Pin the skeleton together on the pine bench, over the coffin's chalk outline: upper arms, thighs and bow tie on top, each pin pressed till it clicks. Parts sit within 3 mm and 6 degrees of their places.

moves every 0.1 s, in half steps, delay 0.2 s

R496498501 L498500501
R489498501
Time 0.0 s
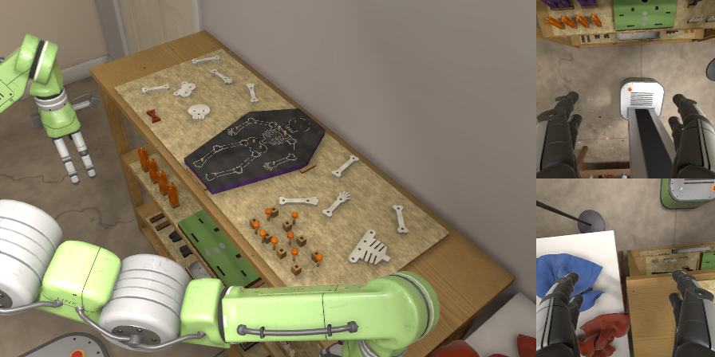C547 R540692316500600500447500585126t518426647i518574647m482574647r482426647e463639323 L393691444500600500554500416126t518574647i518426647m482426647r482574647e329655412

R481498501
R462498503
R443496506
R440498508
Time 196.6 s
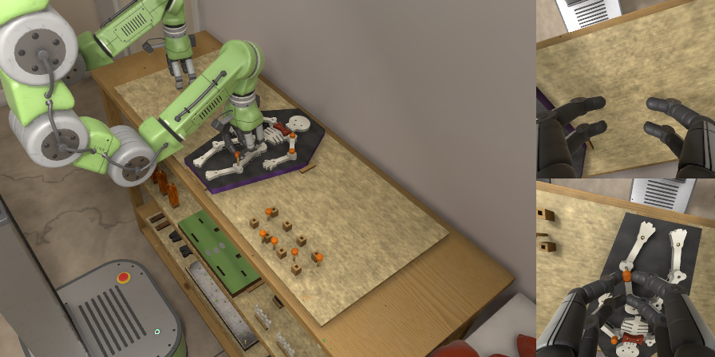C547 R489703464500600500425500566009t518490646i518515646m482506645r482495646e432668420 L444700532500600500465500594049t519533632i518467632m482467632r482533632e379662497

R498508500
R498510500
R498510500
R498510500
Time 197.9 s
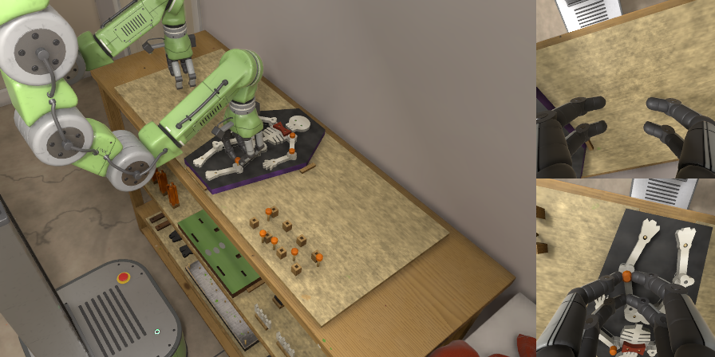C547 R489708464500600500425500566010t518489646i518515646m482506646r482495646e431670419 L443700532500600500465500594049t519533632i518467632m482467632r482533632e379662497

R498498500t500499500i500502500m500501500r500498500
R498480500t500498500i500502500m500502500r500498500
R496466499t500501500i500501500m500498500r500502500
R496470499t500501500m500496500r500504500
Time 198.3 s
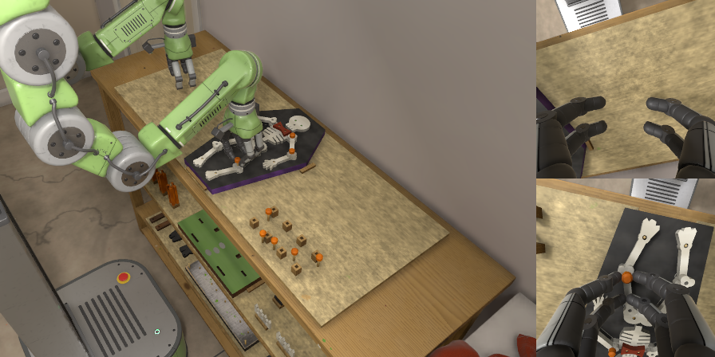C547 R489708464500600500425500566015t518487647i518518646m482508646r482492646e431670419 L444700532500600500465500594049t519533632i518467632m482467632r482533632e379663497

Rt500501500
Rt500503499i500496499m500497498r500504498
Rt500509496i500488496m500489494r500511494
Rt500505500i500496501m500497500r500502500
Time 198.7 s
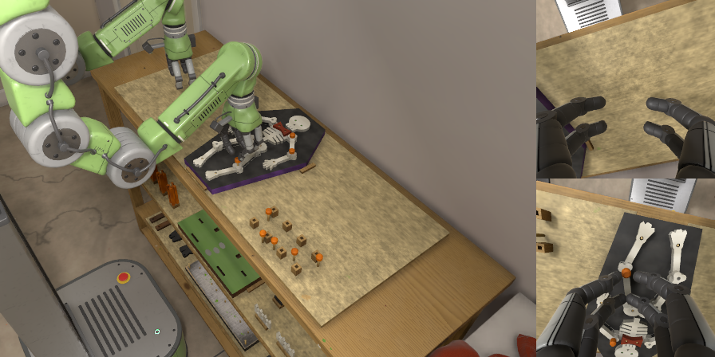C547 R488704464500600500425500566013t518489646i518518646m482507647r482494647e432668419 L443700532500600500465500594049t519533632i518467632m482467632r482533632e379662497

R498500500i500499502
R498502500t500501502i500500502
R498504500i500496500
R499508498t500502500i500495500
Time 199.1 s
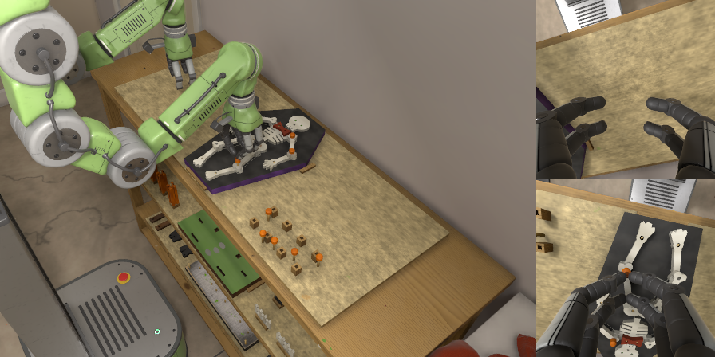C547 R488704465500600500425500566002t518494646i518513647m482507647r482493648e432668420 L444700532500600500465500594049t519533632i518467632m482467632r482533632e379662497

R499512498i500495500
R498516500i500499500r500504499
R496520499t500505498i500491496m500489495r500511495
R497522497
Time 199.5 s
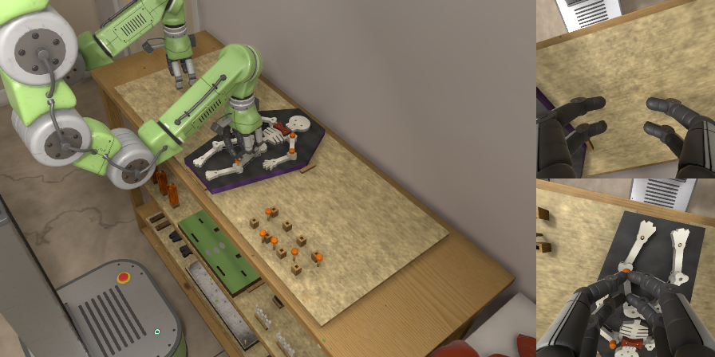C547 R489706465500600500425500566000t518496646i518510647m482507648r482493648e432669419 L443700532500600500465500594049t519533632i518467632m482467632r482533632e379662497

R497520497r500511495
R497516497
Rt500505498
hold
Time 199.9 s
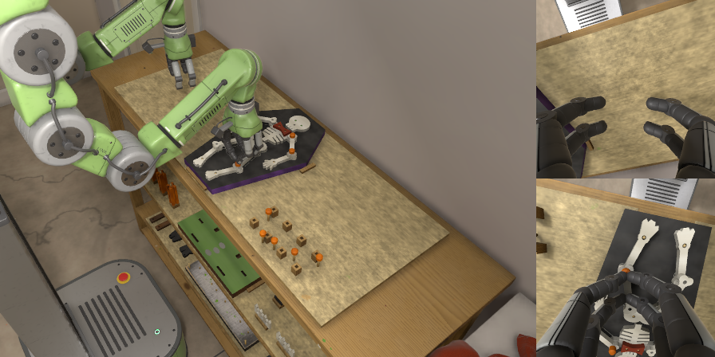C547 R489708464501600500425501566000t518496646i518509646m482506647r482495647e431670419 L443700532500600500465500594049t519533632i518467632m482467632r482533632e379662497

hold
R496504499
R498494500
R499486496
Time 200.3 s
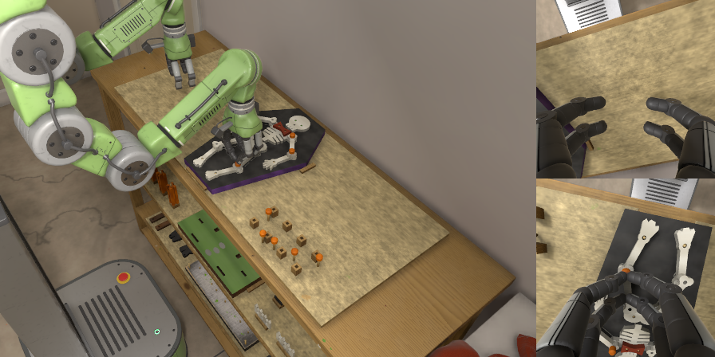C547 R489708464500600500425501566000t518496646i518509646m482506647r482495647e432670419 L443700532500600500465500594049t519533632i518467632m482467632r482533632e379663497

R503482488
R514480469t500506497i500491496m500488494r500512494
R530480448500502500500
R548486424t500501498i500495497m500494496r500506496
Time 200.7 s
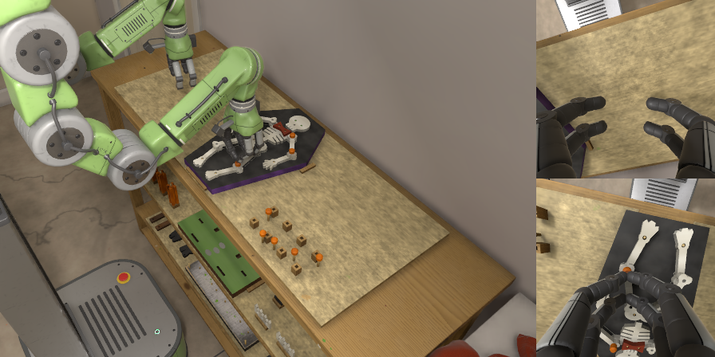C547 R490705462500600500425500566000t518497646i518508646m482506647r482495647e432669419 L444700532500600500465500594049t519533632i518467632m482467632r482533632e379663497

R560494408t500491501i500504500m500505499r500495499
R567500399t500485501i500510501m500513500r500487500
R567502397t500487501i500511501r500487500
R565500397500502498500
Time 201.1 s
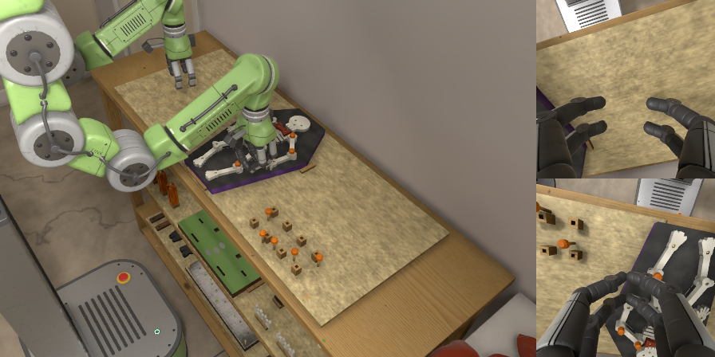C547 R502704444499600500426499567007t518488646i518512646m482510646r482490646e436667415 L444700532500600500465500594049t519533632i518467632m482467632r482533632e379662497

R565500397m500504500
R565500397
R565500397498502500500
R565500399
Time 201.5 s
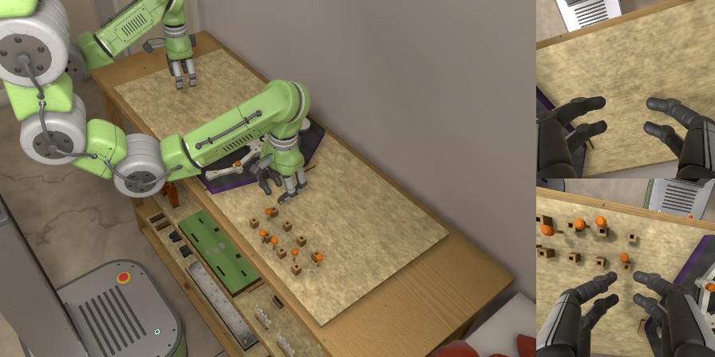C547 R516704423500600501426499568022t518481647i518519646m482519647r482481646e444665410 L444700532500600500465500594049t519533632i518467632m482467632r482533632e379662497

R564500401
R558502409
R548504425
R531508450
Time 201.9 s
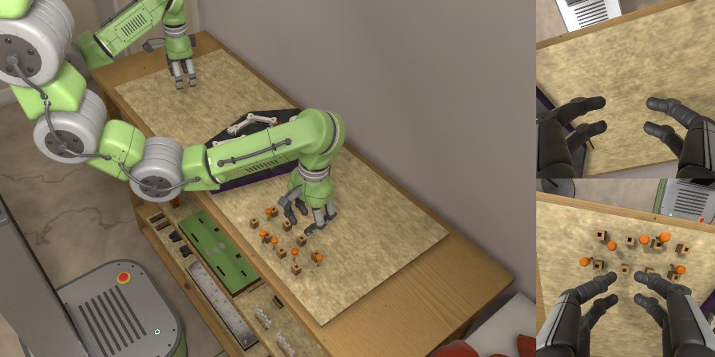C547 R529705403499600501427499568022t518481647i518519646m482519647r482481646e455662404 L444700532500600500465500594049t519533632i518467632m482467632r482533632e379663497

R517510473
R504508491
hold
hold
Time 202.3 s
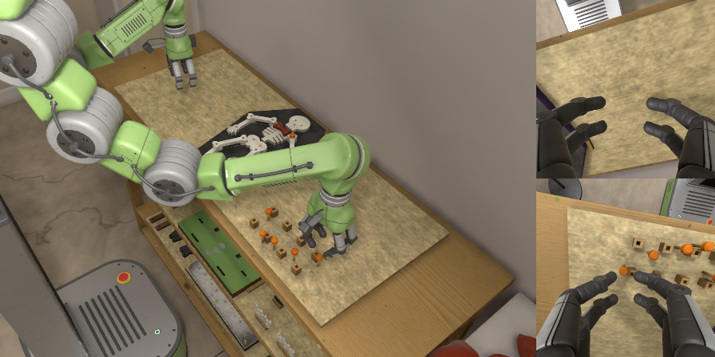C547 R534707395499600501427499568022t518481647i518519646m482519647r482481646e459660401 L444700531500600500465500594049t519533632i518467632m482467632r482533632e379663497

hold
hold
Re493476502
Re493476502
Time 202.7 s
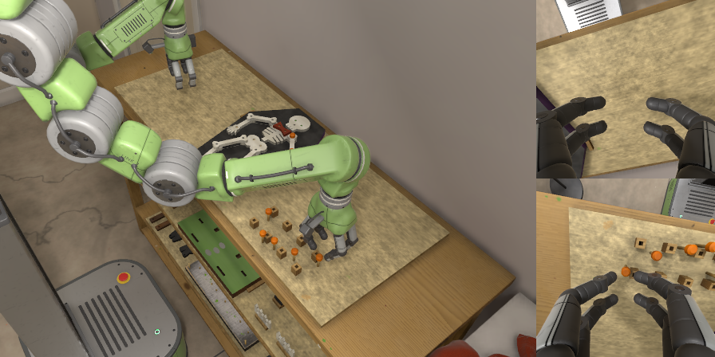C547 R534707395500600500427500568022t518481647i518519646m482519647r482481646e459660401 L444700532500600500465500594049t519533632i518467632m482467632r482533632e379662497

R498498501
Re493474502
Re493474502
R496498501
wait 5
R498504501
R498512501
R498518500
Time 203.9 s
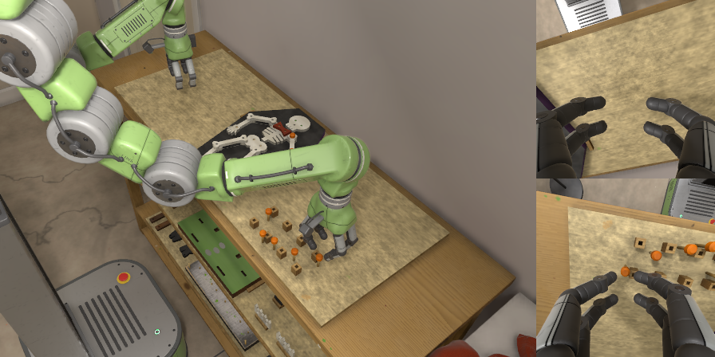C547 R534708396500600500427500568022t518481647i518519646m482519647r482481646e459660401 L444700532500600500465500594049t519533632i518467632m482467632r482533632e379662497

R496520499t500503500i500498500m500497500r500502500
R496516499t500505500i500496500m500495500r500505500
R496510499t500505500i500496500
Rt500505500i500496500m500495500r500505500
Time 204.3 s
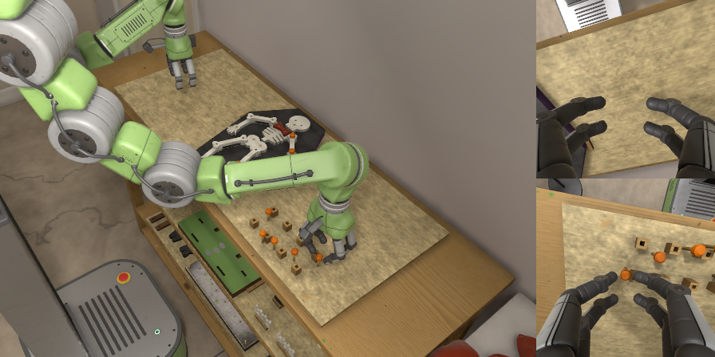C547 R534712395500600500427500568016t518485647i518517646m482516647r482483646e458662401 L444700532500600500465500594049t519533632i518467632m482467632r482533632e379663497

R498498501t500505500i500496500m500495500r500505500
Rt500501500i500501500m500495500r500505500
R498496501m500495500r500505500
R498486500t500499499i500500499m500495500r500505500
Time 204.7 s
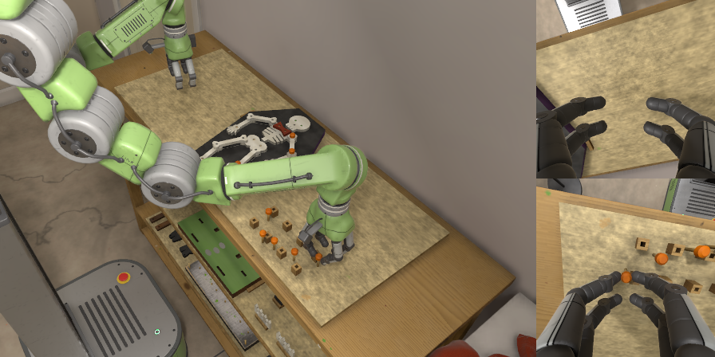C547 R534713396500600500427500568012t518488647i518516647m482511647r482488647e458662401 L444700532500600500465500594049t519533632i518467632m482467632r482533632e379662497

R498476500i500499500m500495500r500505500
R498472501t500501500m500498500r500503500
R495472503498502500500t500506498i500492498m500493497r500506497
R492462506t500512496i500485494m500486493r500514493
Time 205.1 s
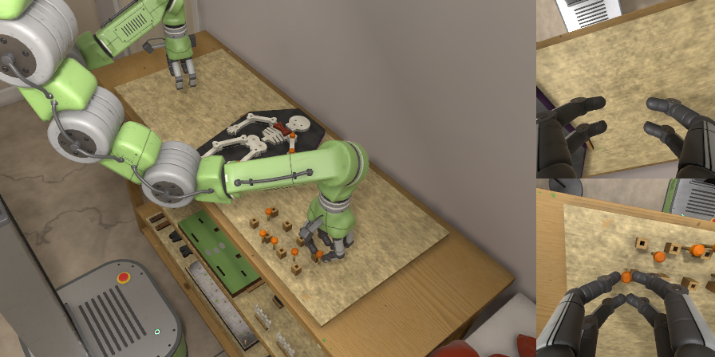C547 R534708396500600500427500568013t518487647i518516647m482507647r482493647e459661401 L444700532500600500465500594049t519533632i518467632m482467632r482533632e379662497

R486454515500502500500t500515494i500480491m500481490r500518490
R472458536500506500500t500513494m500482490
R458472560500510500500t500513494i500480491m500482490r500518490
R445482579500512500500
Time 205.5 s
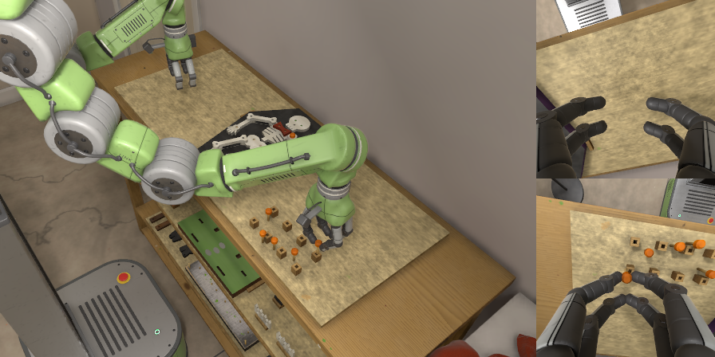C547 R532701399501600500429501570009t518489646i518515646m482505646r482495646e457660403 L444700531500600500465500594049t519533632i518467632m482467632r482533632e379662497

R436490591502514500500
R433496594501516502500
R435498595500516502500
R435498595500516502500
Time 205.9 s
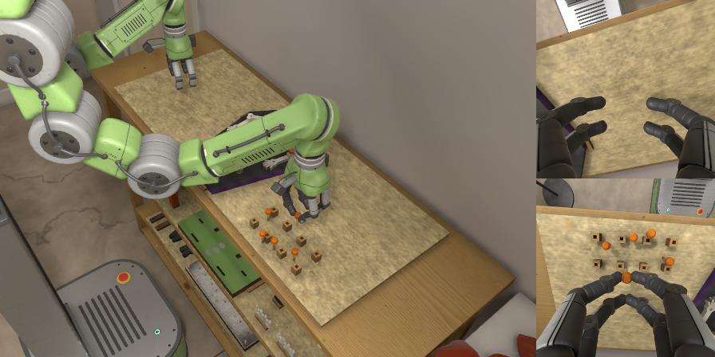C547 R518699419501600500437501578009t518489646i518515646m482505646r482495646e447663409 L444700532500600500465500594049t519533632i518467632m482467632r482533632e379662497

R433498594502516500500
R433496594502516500500
R433498594501514502500
R433498594501516502500
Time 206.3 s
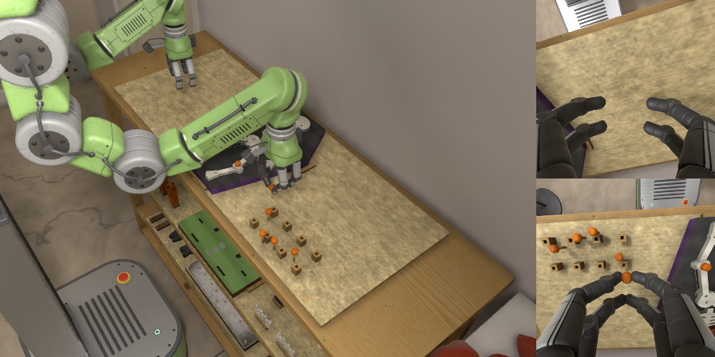C547 R505698439501600499446501584009t518489646i518515646m482505646r482495646e438664413 L444700532500600500465500594049t519533632i518467632m482467632r482533632e379662497

R435498593502516500500
R435498593502516500500
R435498593502514500500
R433500592501514502500
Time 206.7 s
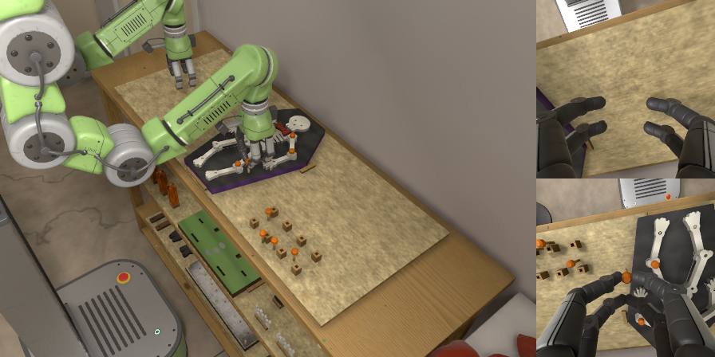C547 R492698458501600499456501590009t518489646i518515646m482505646r482495646e432664417 L444700532500600500465500594049t519533632i518467632m482467632r482533632e379662497

R435502593501516502500
R441508586502514500500
R448514574502512500500
R462516550502508500500
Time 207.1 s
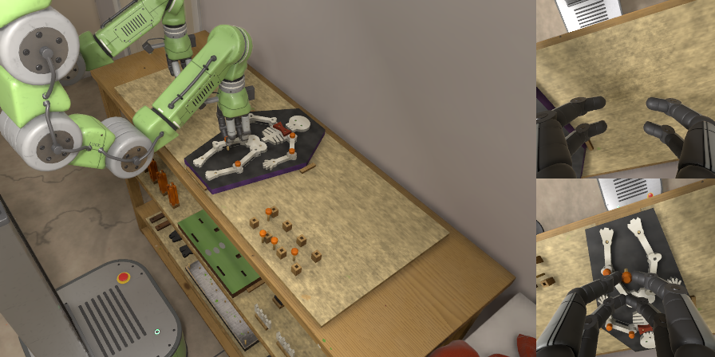C547 R480699475501600499465501594009t518489646i518515646m482505646r482495646e430664423 L444700532500600500465500594049t519533632i518467632m482467632r482533632e379662497

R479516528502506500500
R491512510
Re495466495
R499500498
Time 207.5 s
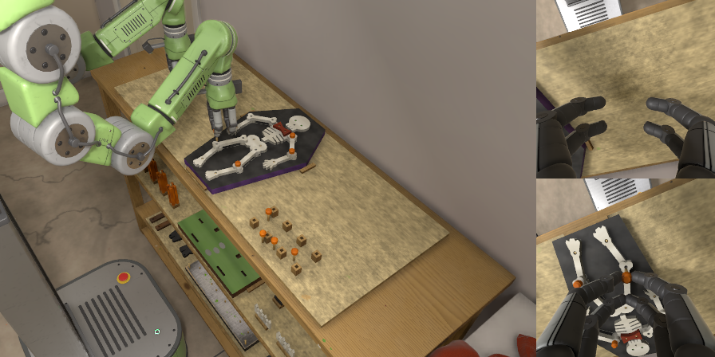C547 R475702482500600500469501595009t518489646i518515646m482505646r482495646e430667426 L444700532500600500465500594049t519533632i518467632m482467632r482533632e379663497

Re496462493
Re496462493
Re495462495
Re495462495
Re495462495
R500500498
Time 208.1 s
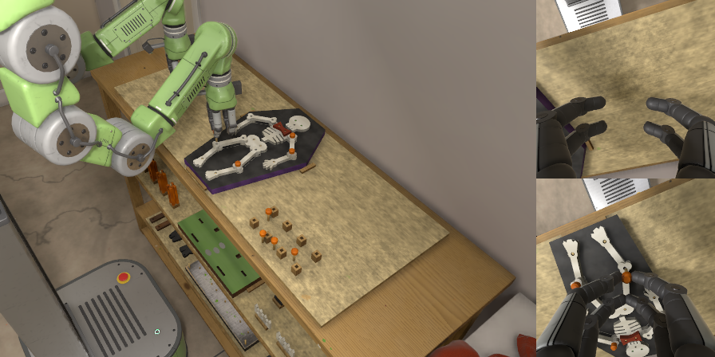C547 R475703482500600500469500595009t518489646i518515646m482505646r482495646e430667426 L444700532500600500465500594049t519533632i518467632m482467632r482533632e379663497

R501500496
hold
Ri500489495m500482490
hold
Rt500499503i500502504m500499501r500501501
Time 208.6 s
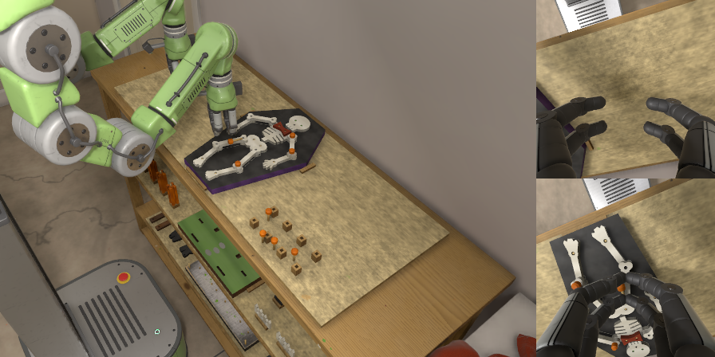C547 R475703482500600500469500595000t518495644i518506643m482505646r482495646e430667426 L444700532500600500465500594049t519533632i518467632m482467632r482533632e379662497

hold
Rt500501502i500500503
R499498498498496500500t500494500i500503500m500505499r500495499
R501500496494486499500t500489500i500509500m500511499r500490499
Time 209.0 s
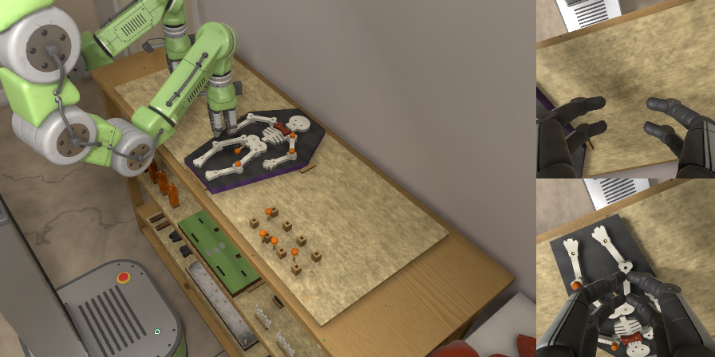C547 R475703482500600500469500595000t519494647i518509647m482507648r482493647e430667426 L444700532500600500465500594049t519533632i518467632m482467632r482533632e379662497

R506500493490472499500t500488500i500510500m500511500r500489500
R511500490481450501500t500493500m500508500
R516500487473430501500r500496500
R518502486467418506500
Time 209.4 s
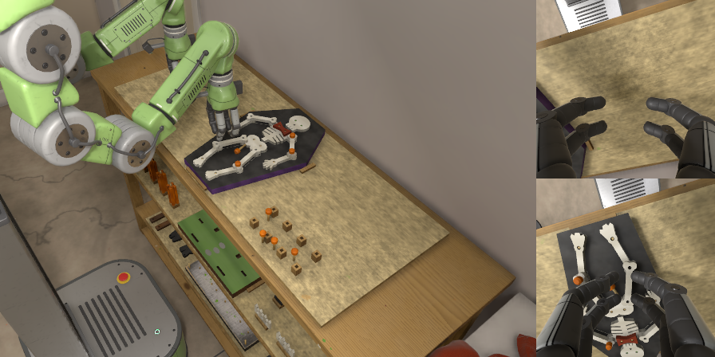C547 R477703480501599490445509583020t518482647i518518647m482517647r482482647e431664428 L444700532500600500465500594049t519533632i518467632m482467632r482533632e379663497

R518504484464414512500
R518502484463414517500
R517504482464416522500
R517504482465422526500
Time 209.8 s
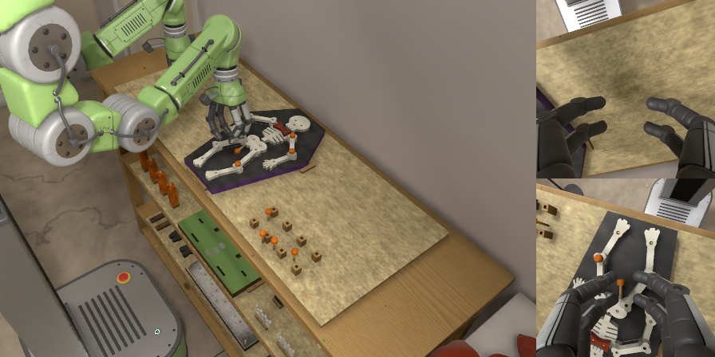C547 R481704477505595469410517540021t518481647i518519647m482518646r482481646e434654434 L444700532500600500465500594049t519533632i518467632m482467632r482533632e379663497

R515506483467430525500
R511508488474448520500
R506508491484468514500
R501506494492484508500
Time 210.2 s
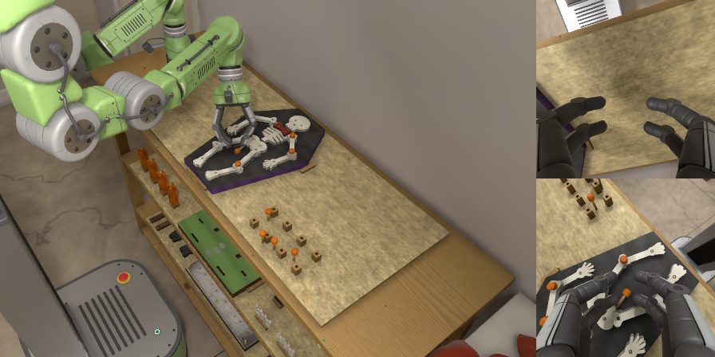C547 R485705474508587451401504490021t518481647i518519647m482518646r482481646e436647440 L444700532500600500465500594049t519533632i518467632m482467632r482533632e379663497

hold
R499502498
hold
hold
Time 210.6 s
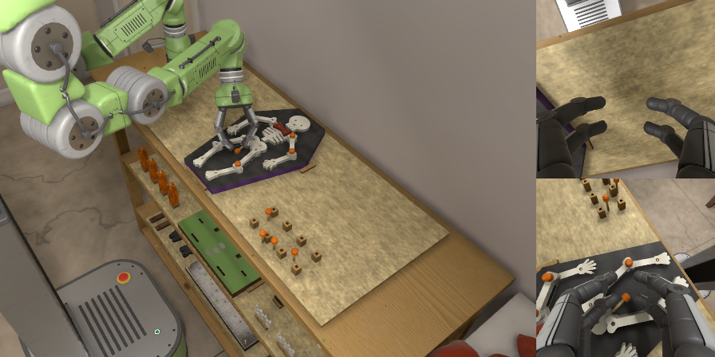C547 R485706473509585448402500482021t518481647i518519647m482518646r482481646e437646441 L443700532500600500465500594049t519533632i518467632m482467632r482533632e379663497

R498498500
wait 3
R499504498
R499510498
R499516498
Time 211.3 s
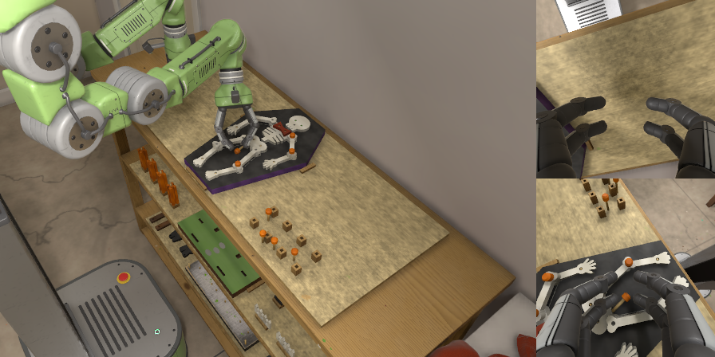C547 R485706473509585449402500483021t518481647i518519647m482518646r482481646e437647441 L444700532500600500465500594049t519533632i518467632m482467632r482533632e379662497

R499520498
R498522500500502498500
R498518500
R499512498
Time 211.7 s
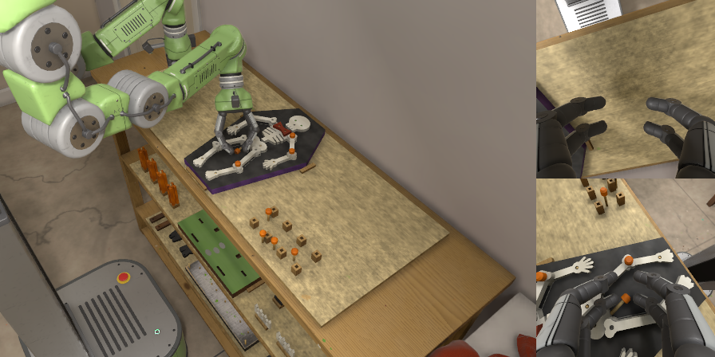C547 R485711473509585448401500484021t518481647i518519647m482518646r482481646e437649441 L444700532500600500465500594049t519533632i518467632m482467632r482533632e379663497

R499506498
hold
hold
Rt500503500i500496499m500498500r500502500
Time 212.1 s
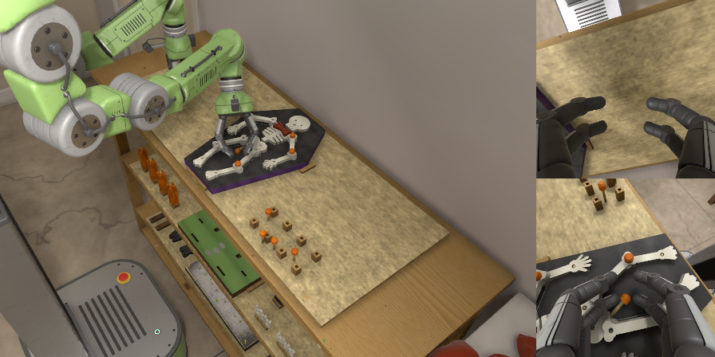C547 R485712473509585449401501483021t518481647i518519647m482518646r482481646e437650441 L443700532500600500465500594049t519533632i518467632m482467632r482533632e379662497

Rt500505500i500494499m500496500r500505500
Rt500505500i500494500
Rt500505500i500495500m500496500r500505500
Rt500505500i500495500m500496500r500505500
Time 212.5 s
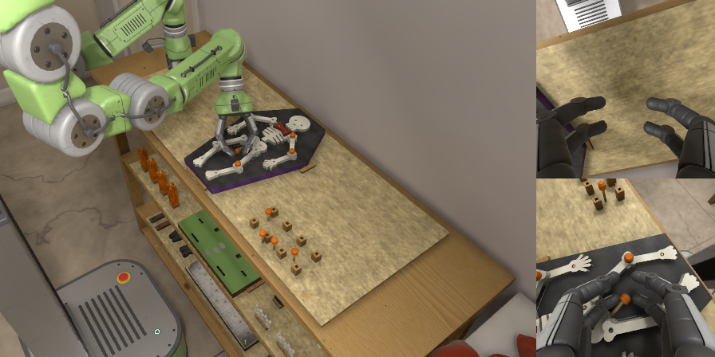C547 R485712474509585449401501483012t518486647i518514646m482516646r482484646e437650441 L443700532500600500465500594049t519533632i518467632m482467632r482533632e379663497

Rt500505500i500495500m500495500r500505500
Rt500505500i500495500m500501500r500500499
Rt500505500i500495500m500500499r500500499
Rt500501499i500498499m500496499r500504499
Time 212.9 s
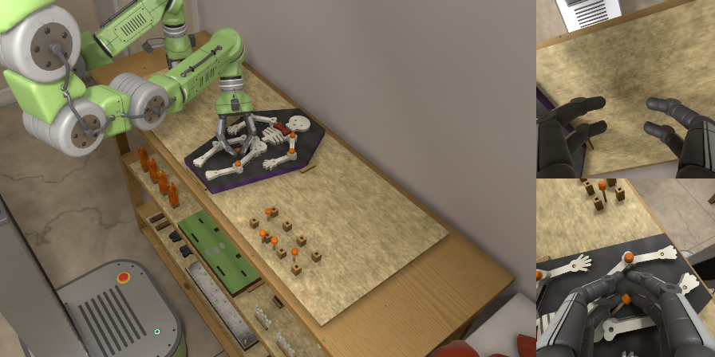C547 R485712474509585449401501483000t518493647i518508647m482515647r482486647e437650441 L443700532500600500465500594049t519533632i518467632m482467632r482533632e379663497

Rt500504497i500494496m500491497r500510497
Rt500507496i500489494m500486495r500515495
Rt500505497i500493496m500489496r500511496
Rt500501499i500498499m500494498r500506498
hold
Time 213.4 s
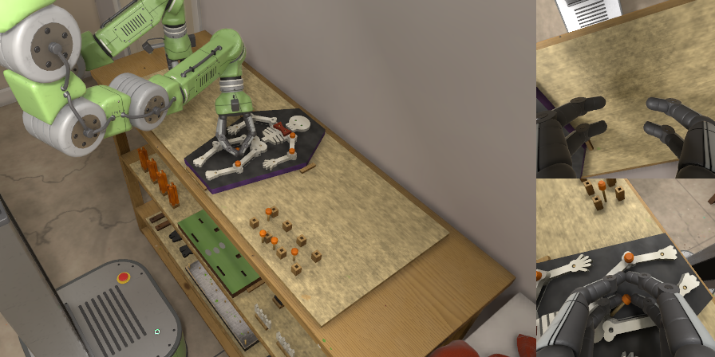C547 R485712474509585449401501483000t518493645i518506645m482515646r482488646e437650441 L443700532500600500465500594049t519533632i518467632m482467632r482533632e379663497

hold
R497500495i500497499
R496496493
R496490491
R496482493
R497480495
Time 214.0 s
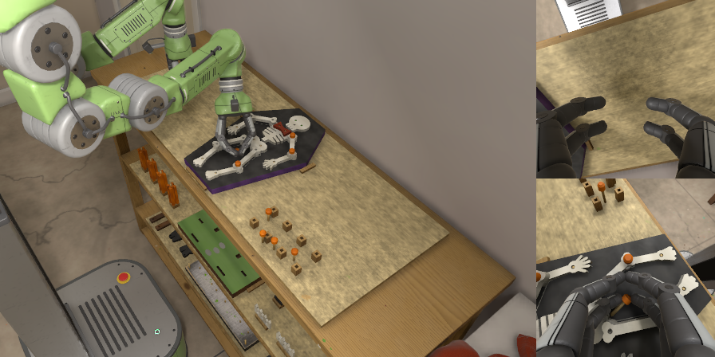C547 R485711473509585449401501484000t518493645i518506645m482515646r482487647e437650440 L444700532500600500465500594049t519533632i518467632m482467632r482533632e379663497

R497484495
R499492498
hold
R500498500
